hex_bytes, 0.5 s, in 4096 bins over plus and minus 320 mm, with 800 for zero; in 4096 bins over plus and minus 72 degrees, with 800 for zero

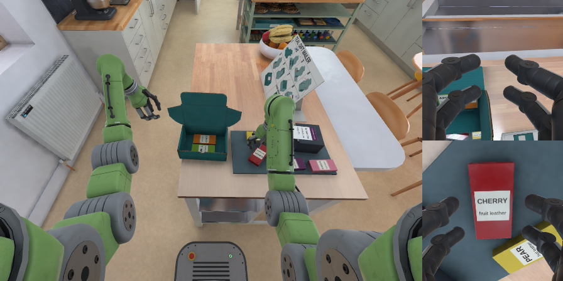R 222 660 413, 0 100 0, -78 0 63, 64, tips 18 -40 147, 18 40 147, -18 40 147, -18 -40 147. L -254 575 553, 28 95 13, 0 -13 99, 23, tips 19 19 146, 18 -20 147, -18 -20 147, -18 20 147. Base. Head 0 55. Camera 731, 0 82 57, 100 0 0

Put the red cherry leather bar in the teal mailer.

8037F88A48008008007D6800800800800800800800800800800800800800800800800800800D0D800800800800800800800800800800800800800800800800800
